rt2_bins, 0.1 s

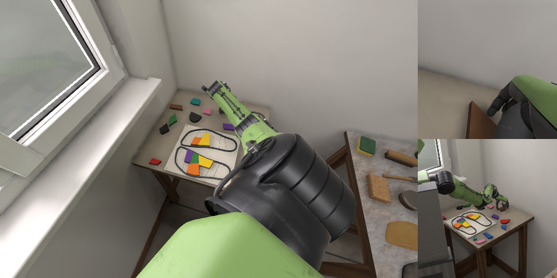R 467 -621 19, 2 0 -100, -6 -100 0, 44, tips 15 7 124, 15 87 126, 6 43 74, -10 40 67. Base. Head -49 56. Camera 97 -54 691, 37 -43 -82, -75 -66 0

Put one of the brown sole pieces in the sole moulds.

0 128 128 128 128 128 128 149 128 131 128 128 126 128 128 128 128 128 128 128 128 128 128 128 128
